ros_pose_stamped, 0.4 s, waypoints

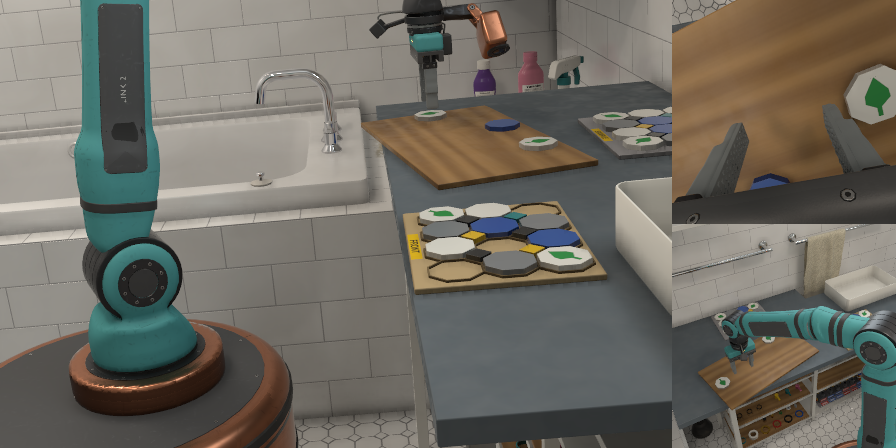R 642 95 68, 0 0 -100, 25 97 0, 65. Camera 16 -1504 415, 24 92 -32, 95 -29 -9
pose: {position: {x: 0.6420, y: 0.0955, z: 0.0682}, orientation: {x: 0.124, y: 0.992, z: -0.002, w: 0.001}}
gripper: {position: 0.0649}

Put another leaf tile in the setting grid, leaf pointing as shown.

pose: {position: {x: 0.6749, y: 0.1826, z: 0.0548}, orientation: {x: 0.039, y: 0.999, z: 0.002, w: 0.001}}
